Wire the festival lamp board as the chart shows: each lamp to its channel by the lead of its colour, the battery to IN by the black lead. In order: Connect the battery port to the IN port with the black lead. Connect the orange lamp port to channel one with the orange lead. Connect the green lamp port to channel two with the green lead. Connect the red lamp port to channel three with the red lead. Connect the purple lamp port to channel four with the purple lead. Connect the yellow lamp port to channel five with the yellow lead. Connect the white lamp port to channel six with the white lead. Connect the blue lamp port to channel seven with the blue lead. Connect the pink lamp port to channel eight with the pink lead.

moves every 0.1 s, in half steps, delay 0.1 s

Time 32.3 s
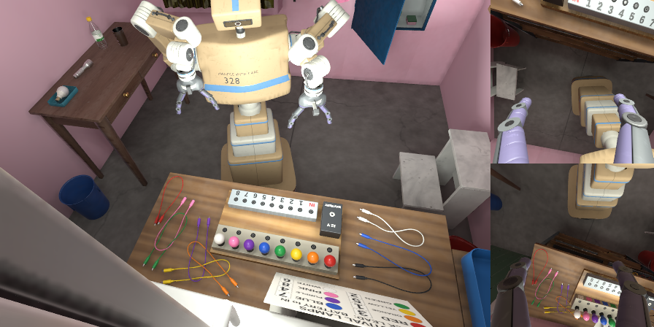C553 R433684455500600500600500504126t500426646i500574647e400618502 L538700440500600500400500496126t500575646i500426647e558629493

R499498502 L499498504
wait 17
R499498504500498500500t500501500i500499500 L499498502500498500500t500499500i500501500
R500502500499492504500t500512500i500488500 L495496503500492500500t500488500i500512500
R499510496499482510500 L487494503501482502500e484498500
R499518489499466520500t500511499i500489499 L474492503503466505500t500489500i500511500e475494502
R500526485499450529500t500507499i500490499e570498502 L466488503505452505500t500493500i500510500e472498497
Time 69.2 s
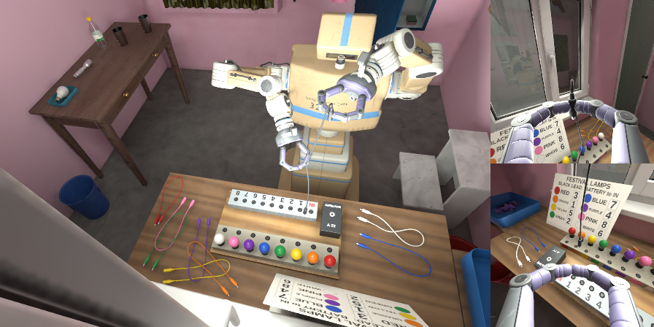C553 R522703389523554419404500473000t500492629i500506630e462664477 L533621369431507428428500570005t500511630i500490631e623645444

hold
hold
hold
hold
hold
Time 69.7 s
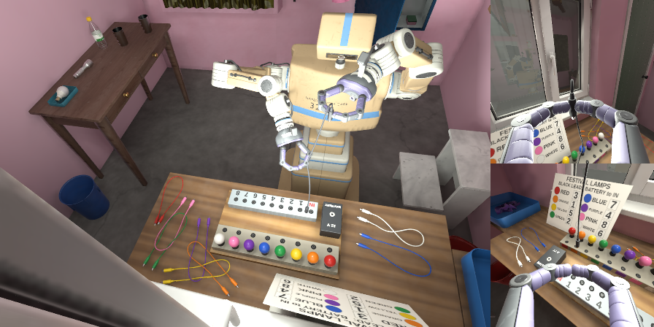C553 R522703389523554419404500473000t500492629i500506630e462664477 L533621369431507428428500570005t500511630i500490631e623645444

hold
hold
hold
Rt500502500
hold
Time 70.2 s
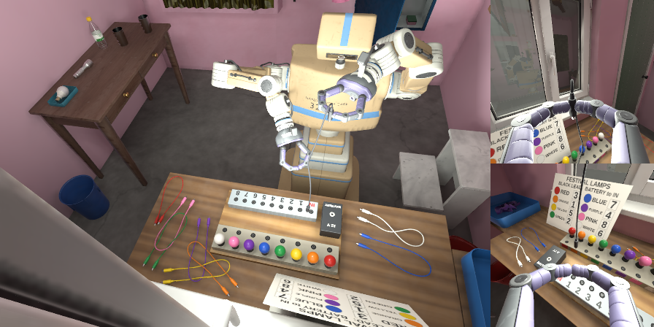C553 R522703389523554419404500473000t500492629i500506630e462664477 L533621369431507428428500570005t500511630i500490631e623645444

Rt500502499
hold
hold
hold
hold
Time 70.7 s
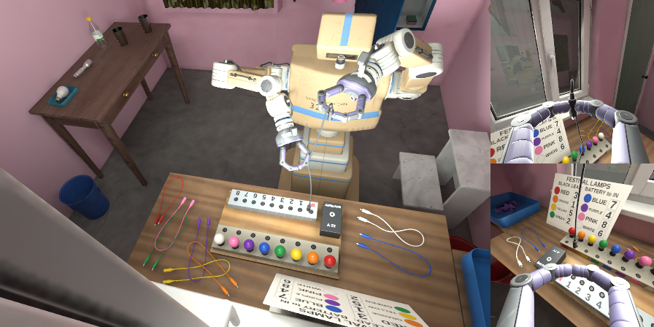C553 R522703389523554419404500473000t500492630i500506630e462664477 L533621369431507428428500570005t500511630i500490631e623645444

hold
hold
hold
hold
Rt500501499
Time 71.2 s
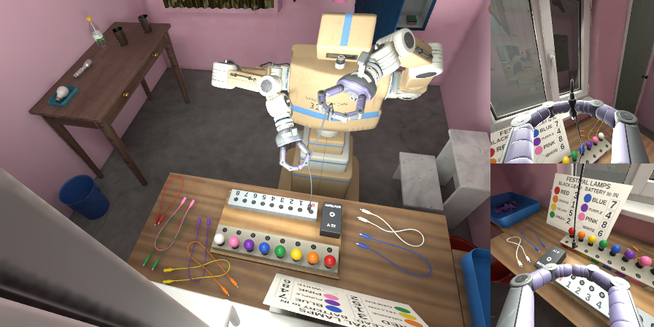C553 R522703389523554419404500473000t500492630i500506630e462664477 L533621369431507428428500570005t500511630i500490631e623645444

hold
hold
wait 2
Lt500493496i500515490
R503500497t500500499i500499499
R507508483t500494500i500506500
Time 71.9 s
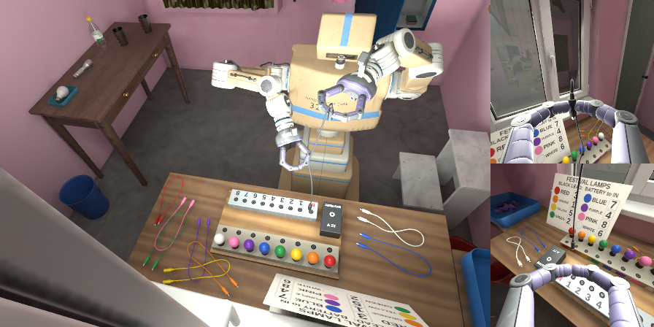C553 R522703389523554419404500473000t500492630i500506630e462664477 L533621369431507428428500570005t500512630i500490631e623645444

R514522462t500487502i500514501
R521538437t500486501i500517501
R525548422 L504498501
R527552416i500507500
R524544428
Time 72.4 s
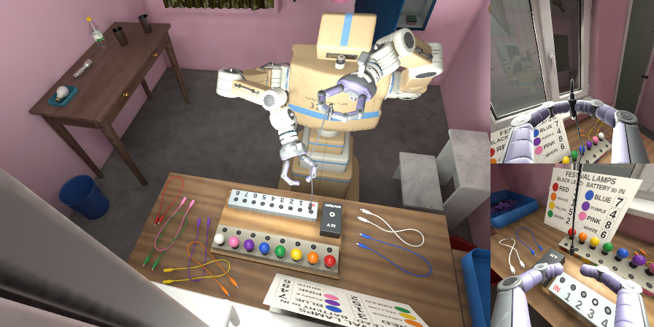C553 R526712375523555420404500473027t500477630i500522631e469670465 L533621369431507428428500570005t500512630i500490631e623645444

R519534445t500501500i500500499
R512522464t500501500
R508512477i500499500
R505504489
hold
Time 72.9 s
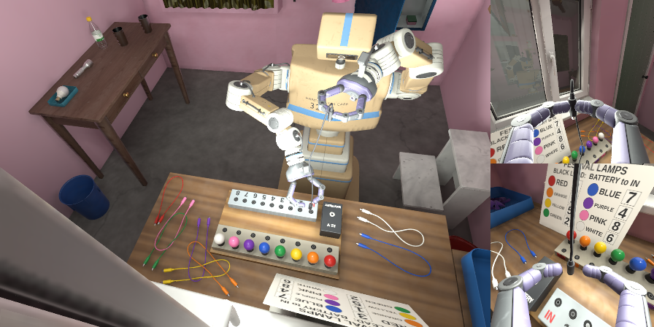C553 R529719363523555419404500473028t500478630i500522630e474675459 L533621369431507428428500570005t500512630i500490631e623645444

R501498502
hold
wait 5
R501496504
hold
R501496502
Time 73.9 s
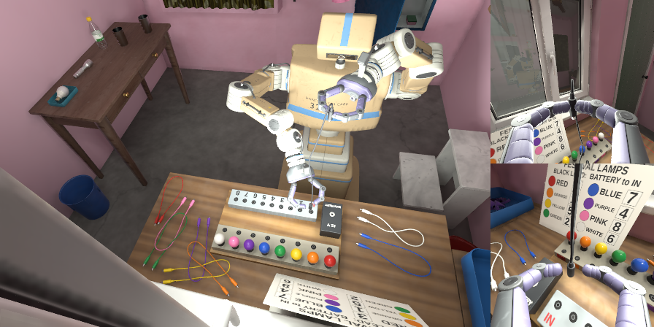C553 R529720363523554419404500473028t500478630i500522631e474675459 L533621369431507428428500570005t500512630i500490631e623645444

hold
Rt500504500i500495500
R504502499
R509508496t500504500i500495500
Rt500503500i500495500
R504502501t500503500i500495500
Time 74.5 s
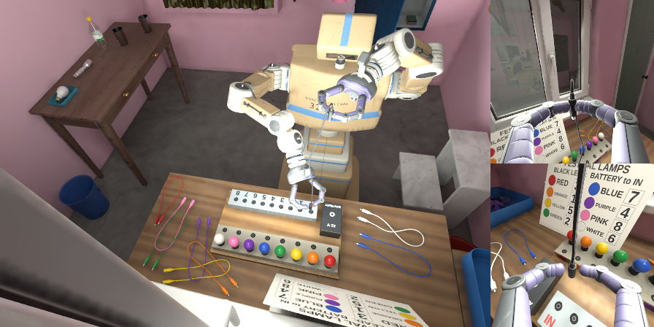C553 R530721362523554419404500473019t500482630i500517631e475676459 L533621369431507428428500570005t500512630i500490631e623645444

R501498502t500503500i500495500
Rt500503500i500495500
Rt500504500i500495500
Rt500504500i500495500
Rt500505496i500491494
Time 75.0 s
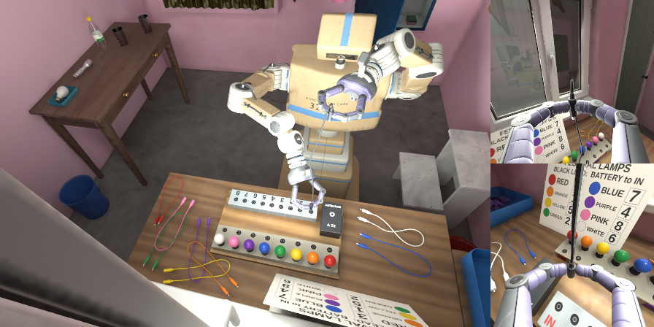C553 R530721362523554419404500473009t500486631i500511631e475676458 L533621369431507428428500570005t500512630i500490631e623645444

Rt500511491i500480485
Rt500517486i500473476
Ri500474480
Rt500517489i500474481
hold
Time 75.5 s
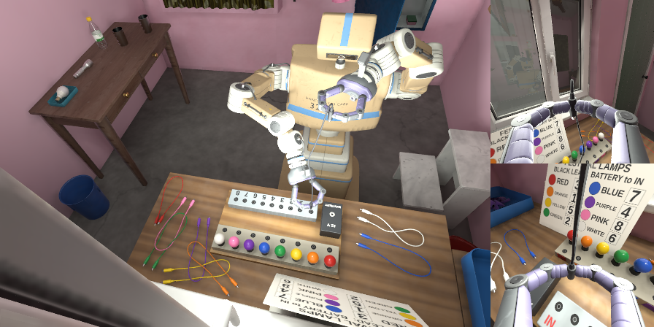C553 R530721362523554419404500473005t500488628i500509629e475676458 L533621369431507428428500570005t500512630i500490631e623645444

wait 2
R504506509 L511508497501498498500
R508518517496502501500 L524520488503496497500
R513536530491502502500 L545540473507494496500
R517550538489502501500 L561558458510490494500
R517556538490502499500 L574572449512488493500
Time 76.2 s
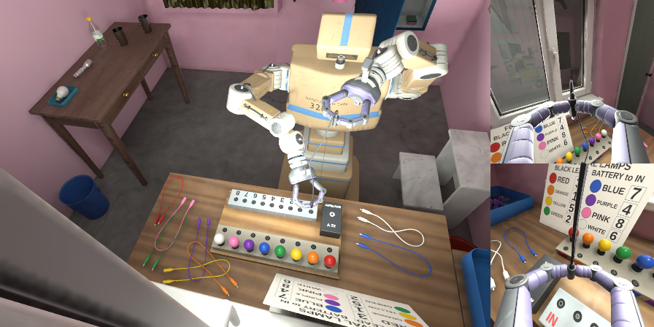C553 R531725365522552417404499474005t500488628i500509629e474678458 L537626366433510427426499568005t500512630i500490631e627645442

R516552533490502499500 L581580445513486491500t500492496
R508538523 L583582444513486489500t500491495i500516488
R505520514 L583582444513486489500t500489494i500518486
R501506504 L581580443515486490500t500492496i500514490
R501502502 L584584442515486490500
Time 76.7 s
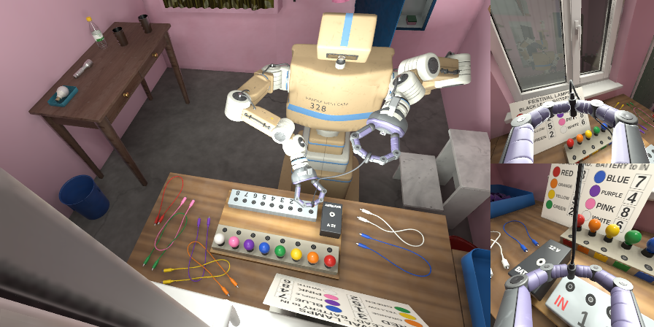C553 R534736371521547414403497475005t500488628i500509629e471685457 L557646351443522421419499559005t500512630i500490630e641649434

L581582443515486490500
L581582443513486489500
L574572449513488491500
L566564455511488490500
L548544469508490494500
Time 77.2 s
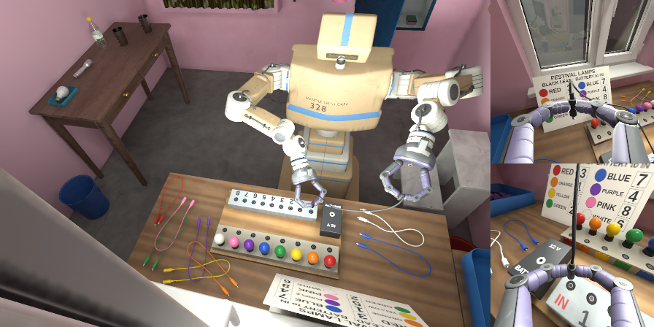C553 R534737371521547414403497475005t500488628i500509629e471686457 L580670334456538419412500548005t500512630i500490630e650657427

L527526484505494497500
R499496504 L512512495
hold
hold
hold
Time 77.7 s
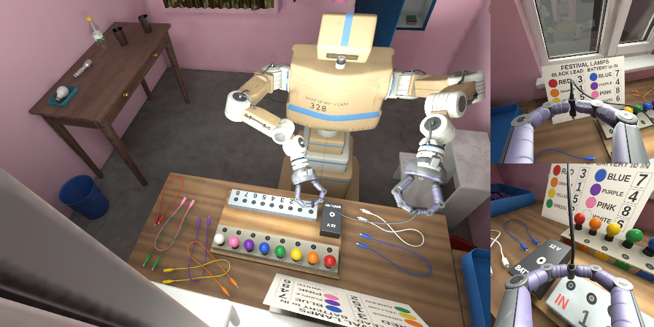C553 R534737371521547414403497475005t500488628i500509629e471685457 L585676330460542418410500544005t500512630i500490630e651659426

hold
hold
L498494506
hold
hold
L499498504
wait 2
R499500502
R499506502
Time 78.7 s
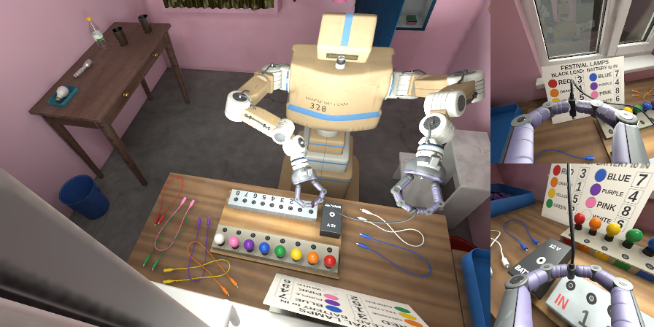C553 R534737371521547414403497475005t500488628i500509629e471685457 L585675331460542418410500544005t500512630i500490630e651658427

R499508502
R499508504
R499506504
R499506504
R499506502
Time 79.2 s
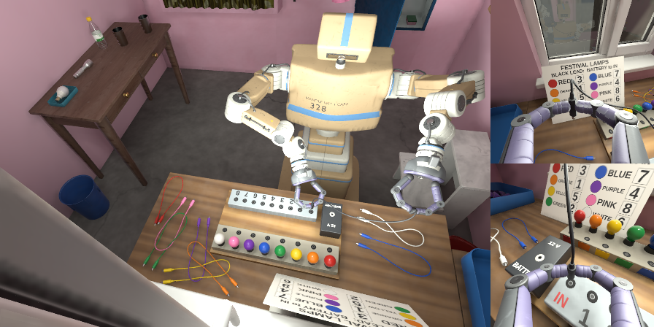C553 R534740371521547414403497475005t500488628i500509629e471687457 L584675331460542418410500544005t500512630i500490630e651658427

R499508502
R499508502
R498508501
R498508501t500516490i500473480
R499508504
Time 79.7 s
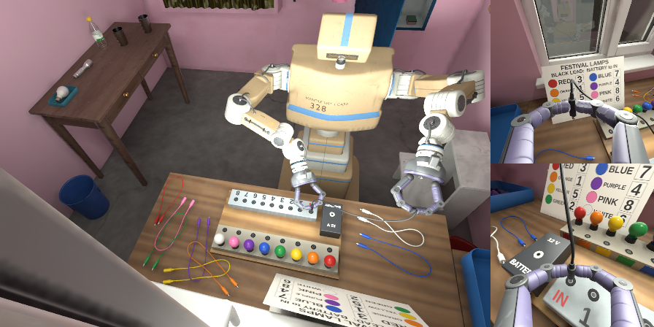C553 R533742371521547414403497475005t500488628i500509629e471689457 L585675331460542418410500544005t500512630i500490630e651658427

R501506504
R501508502
R499508502
R499508502
R499510504e503502495
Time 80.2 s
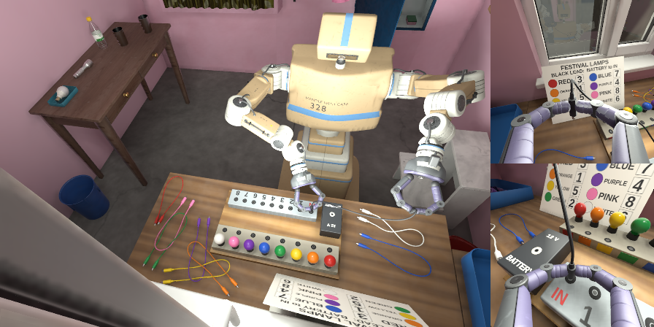C553 R533745371521547414403497475005t500488629i500509629e471691457 L585675331460542418410500544005t500512630i500490630e651658427

R499514502
R499516502
R499518504
R499520504
R499524504
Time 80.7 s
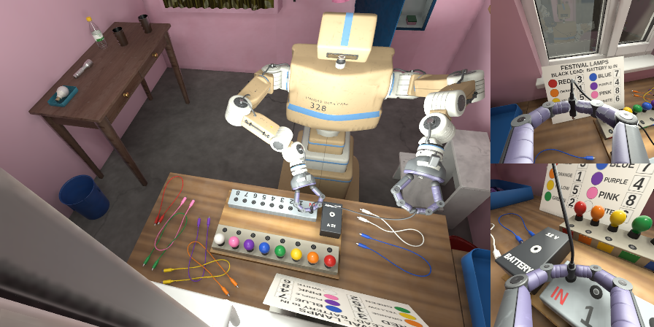C553 R533746371521546414403498475005t500488628i500509629e471691456 L585675331460542418410500544005t500512630i500490630e650658426

R499520504
R499498502500500500500
R499496504 L499498502
hold
Rt500517489i500474480
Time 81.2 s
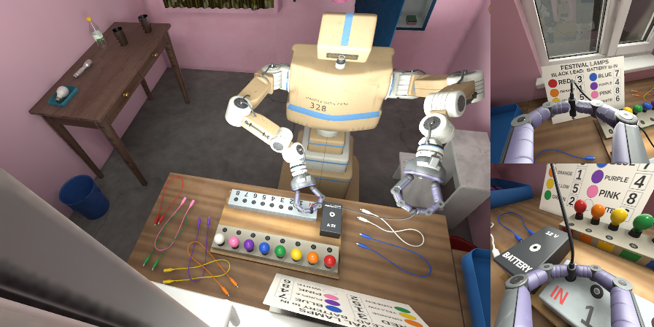C553 R533747371521546414403498475005t500488628i500509629e471691456 L585676331460542418410500544005t500512630i500490630e650659426

hold
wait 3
Rt500516489i500475481
R500500506499500502500t500508495i500486492
Rt500499500i500499500
Rt500498500i500502500
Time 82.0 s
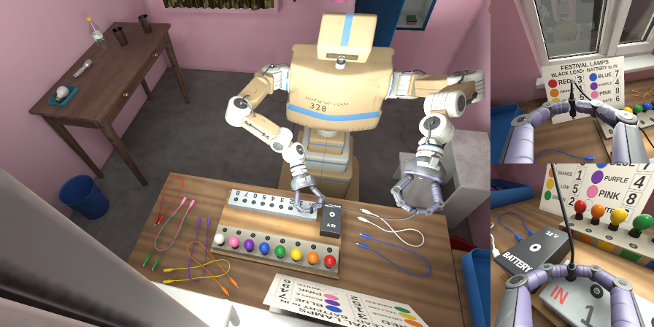C553 R533747371521546414403497475005t500487629i500509630e471691456 L584675331460542418410500544005t500512630i500490630e651658426

Rt500496500i500503500
Rt500496500i500503499
hold
R499496502t500501500
Rt500501500i500502500
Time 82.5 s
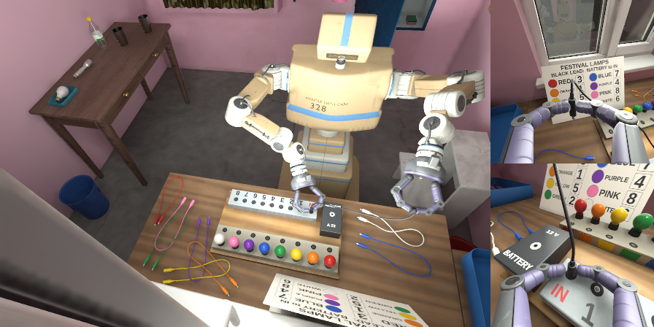C553 R533747372521546414403497475014t500482629i500513630e471691456 L584675331460542418410500544005t500512630i500490630e651658426

Ri500503501
Rt500500501
R499494504
R497492510
R496484522
R492476537
R487462555
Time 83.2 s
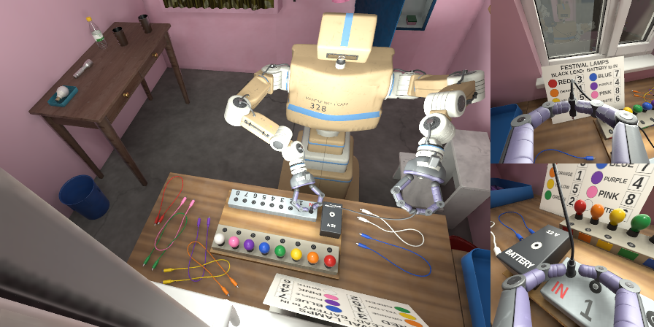C553 R533746373521546414403497475016t500483630i500516630e470690457 L584675331460542418410500544005t500512630i500490630e651658426

R484446566
R480428565
R477414554502500501500
R461410539504500501500 L498502506
R437420527506498502500e453456568 L493506512
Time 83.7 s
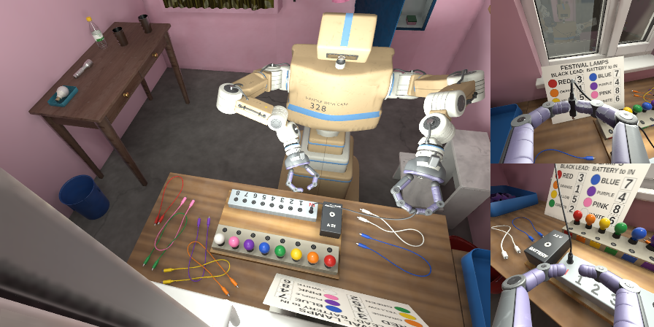C553 R529731388521546414403497475016t500483630i500516630e463679465 L584675331460542418410500544005t500512630i500490630e651658426

R406434518508498500500 L480520528
R381452518510498501500 L465536546
R373466518510498501500 L450556563
R380472515508498500500 L438570577
R408478513506498500500 L441582573
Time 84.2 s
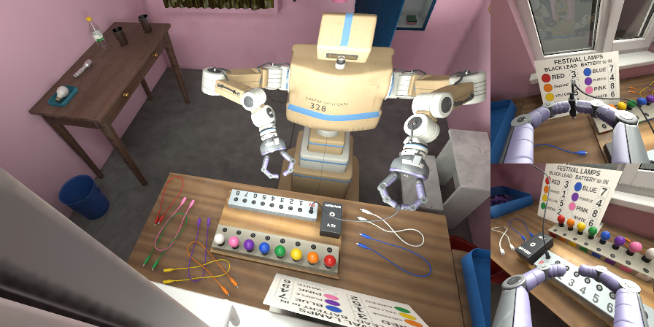C553 R501717394523552418404498473016t500483630i500516630e445678491 L576685341460541418410500544005t500512630i500490630e652660426

R435484510506500500500 L446594564t500492495i500514491
R470490504504500501500 L458604547500500500500t500491494i500515490
R489494501 L461616537498500499500t500492495i500514491
L459608539493500504500
L449594551486500507500
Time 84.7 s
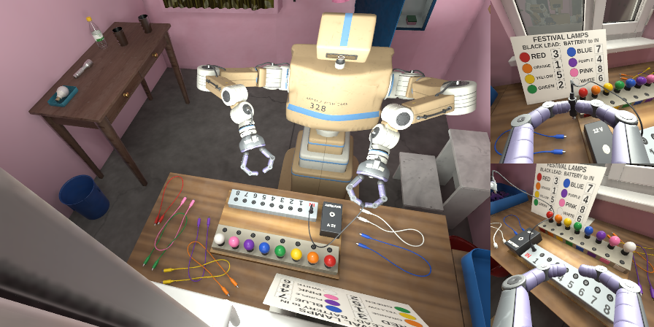C553 R489714395523555420404499472016t500483630i500516630e442679496 L564708353460541418410501544005t500512630i500490630e645666421

L447576558478500511500
L452564555474500512500t500491495i500515490e421554485
L464556542474500512500t500489493i500518487e430552492
L481552526478500511500t500487492i500520485
L495542511483500508500t500488492i500519486
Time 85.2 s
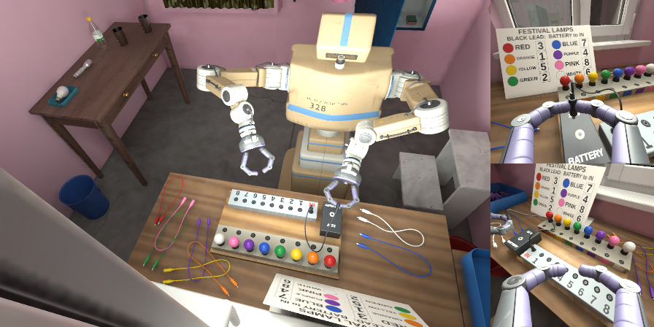C553 R489714395523555420404499472016t500483630i500516630e442679496 L552728366457522412410501544005t500512630i500490630e628679417

L503528505488500505500t500490494i500517489
L503512503t500492495i500514491
hold
hold
L503498503
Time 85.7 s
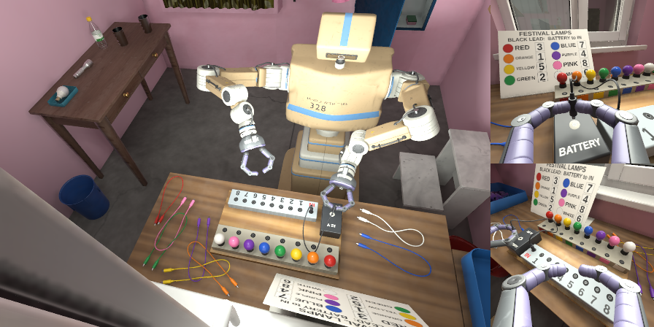C553 R489714395523555420404499472016t500483630i500516630e442679496 L551735367457513411410501544005t500512630i500490630e624684416

hold
hold
L501496502
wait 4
R502496501 L504498501
hold
hold
hold
L501500502497500503500
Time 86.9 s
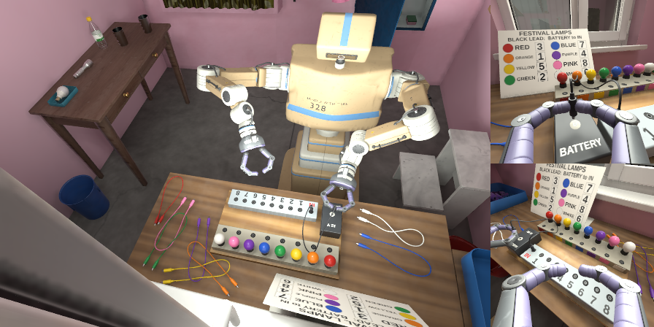C553 R489714395523555420404499472016t500483630i500516630e442679496 L551735366457513411410501544005t500512630i500490630e624684416

L501506502492500508500
L499510502487500509500
L499510502485500508500
L501508502490500508500
L503508503495500505500
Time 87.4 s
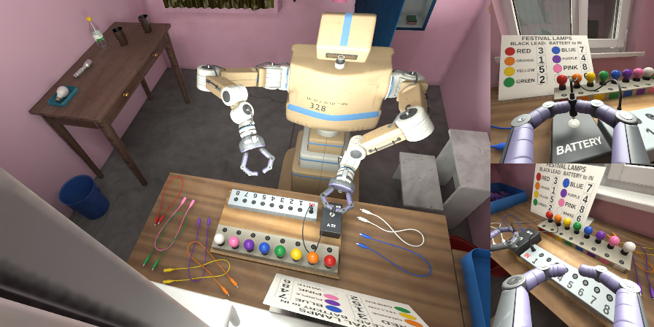C553 R489714395523555420404499472016t500483630i500516630e442679496 L551737366456502410410499544005t500512630i500490630e619686418

L503508503
L501508502
L501508502
L501510502
L501512502t500491495i500515490
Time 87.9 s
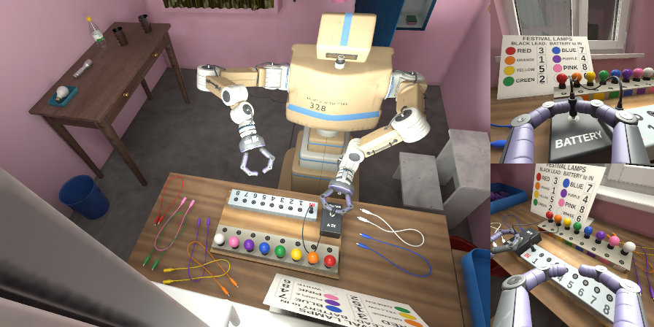C553 R489714395523555420404499472016t500483630i500516630e442679496 L551740366456501410410498544005t500512630i500490630e617687418

L501514502t500489493i500518487
L501516502t500487492i500520485
L501518502t500485491i500523483
L503520503t500484489i500525480
L503520503t500482487i500527477
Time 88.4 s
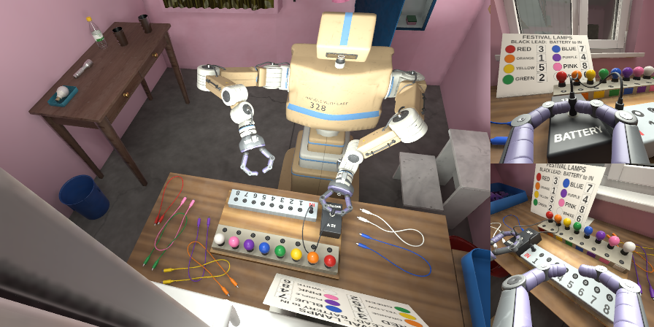C553 R489714395523555420404499472016t500483630i500516630e442679496 L551742366456500410410498544004t500511630i500490630e616688418

R504496501 L503520503
R502498501 L503496503500500500500i500527479
L503496503502500499500
hold
hold
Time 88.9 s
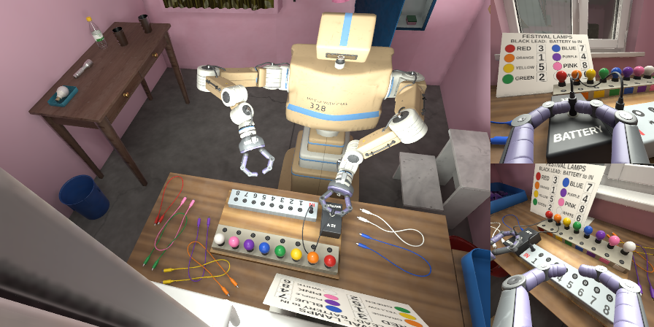C553 R489715395523555420404499472016t500483630i500516630e442679496 L551742366456501410410498544004t500511630i500490631e616689418

hold
hold
L503502503
L503504503
L503506503
hold
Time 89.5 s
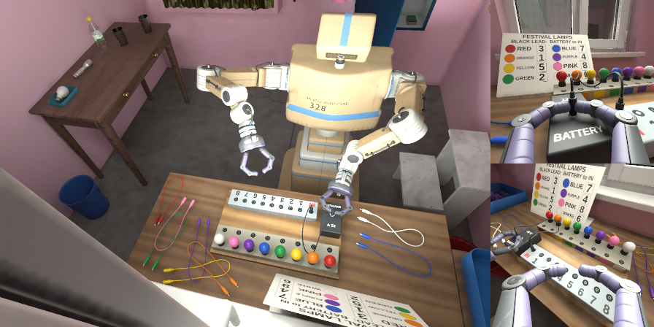C553 R489714395523555420404499472016t500483630i500516630e442679496 L551742366456501410410498544004t500511630i500490631e616689418

hold
L502498501500500500500
R504496501
hold
hold
L501496502
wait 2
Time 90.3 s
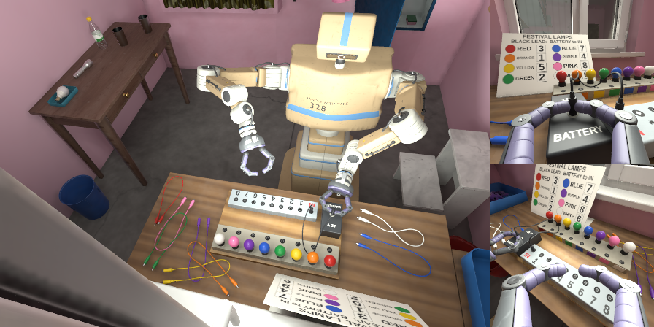C553 R489714395523555420404499472016t500483630i500516630e442679496 L550742366456501410410498544004t500511630i500490631e616689418

hold
Lt500487491i500521485
Lt500496498i500507497
Lt500501500i500499500
Lt500504500i500497500
L502498501t500506500i500494500
Lt500506500i500494499
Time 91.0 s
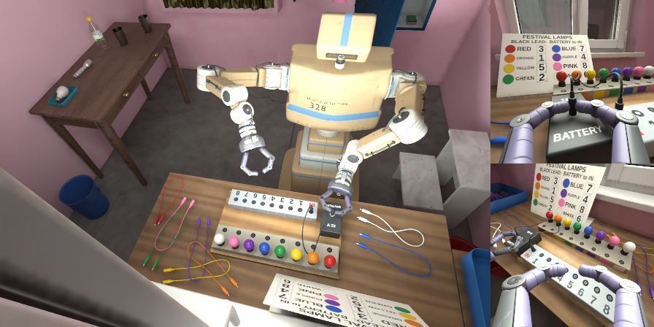C553 R489714395523555420404499472016t500483630i500516630e442679496 L550742366456501410410498544008t500513630i500488631e616689418

Lt500503500
Li500498500
Lt500499500
hold
L503498503
L505500505504500499500
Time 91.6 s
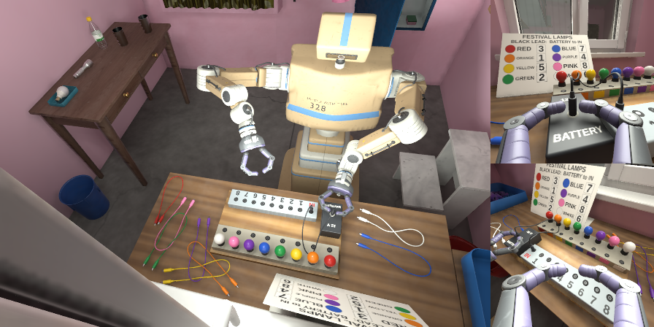C553 R489714395523555420404499472016t500483630i500516630e442679496 L550742366456501410410498544018t500517630i500483631e616689418

L508502510510500494500
L513498522522500489500
L515490535533500486500
L519482544543502480500e566528478
L523474547547502477500e529504493
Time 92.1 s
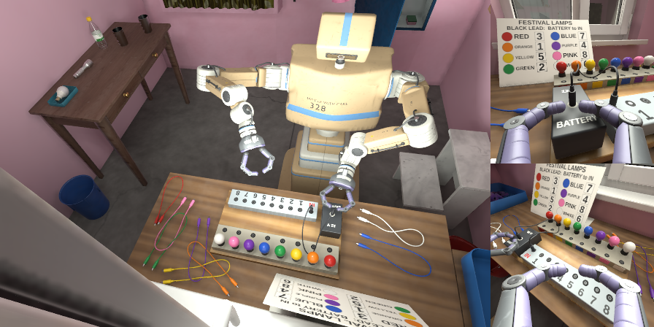C553 R489714395523555420404499472016t500483630i500516630e442679496 L553742372457525413410498544017t500517630i500483631e628693414

L524458548548500476500e504446509
L527440547547496477500e502400523
L517420536538498481500e509376537
L504404522526500486500e510378548
L486406507512504493500e506400549
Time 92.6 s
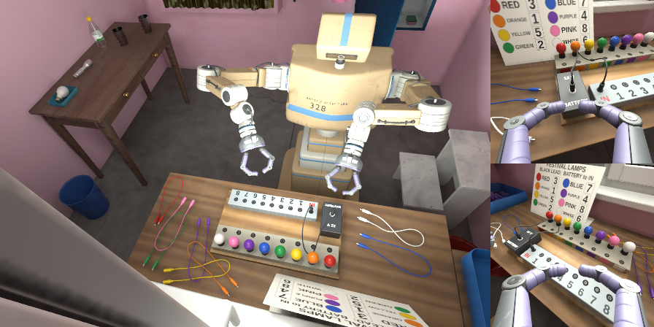C553 R489714395523555420404499472016t500483630i500516630e442679496 L558727382464559427410499544017t500517630i500483631e631670420

L472422497501508498500e496436538
L470448490493508502500
L472470488489506503500
L484488491491504504500
hold
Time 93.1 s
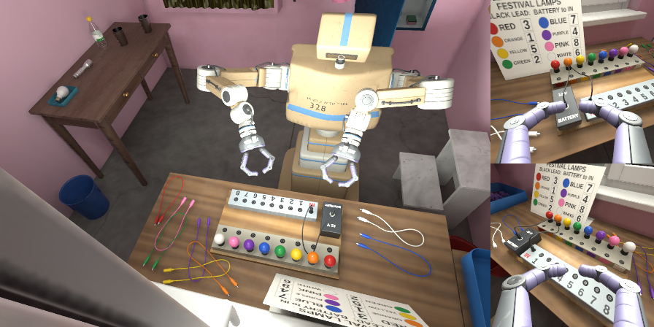C553 R489714395523555420404499472016t500483630i500516630e442679496 L550715380460556427412500548017t500517630i500483631e629662425

hold
hold
hold
B503497506
B508491518
B515483533
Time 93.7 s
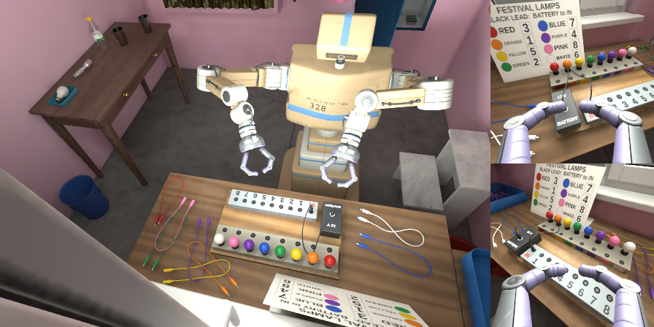C553 R490714394523555420404499472016t500483630i500516630e441679495 L551715379460555427412500548017t500517630i500483631e630662425

B522476546
B529471558
B534466568
B536463575
B538462578
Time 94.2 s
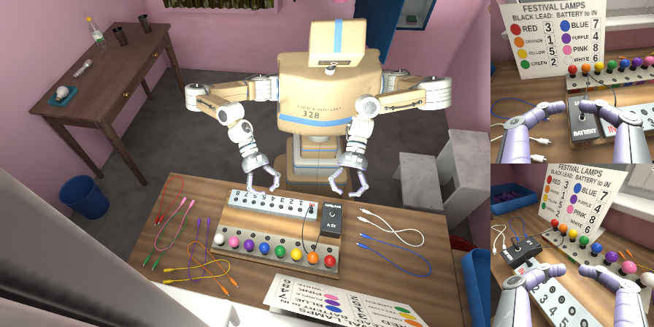C553 R496714371537555425410499456016t500483630i500516630e432679463 L559715367473555421405500532017t500517630i500483631e629662426

B537463576
B535465571
B531468564
B526474552
B519480539
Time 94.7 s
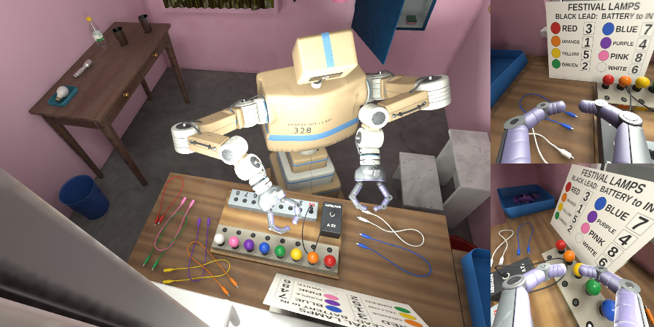C553 R514714341555555437425499434016t500483630i500516630e428679412 L576715353494555417400500507017t500517630i500483631e628662428

B512487524
B505494511
hold
hold
hold
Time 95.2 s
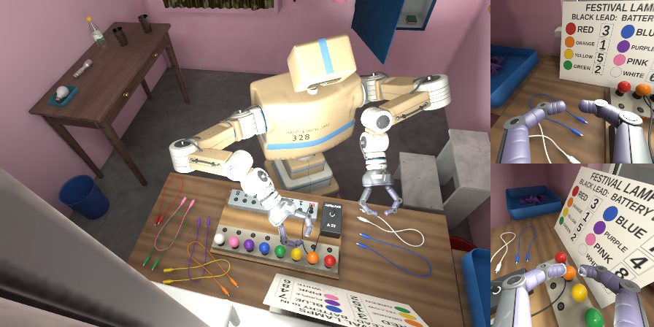C553 R521714333560555441430499428016t500483630i500516630e429679397 L581715349501555416400500499017t500517630i500483631e628662428

hold
hold
hold
R491502495502506494500
R477510486506514487500
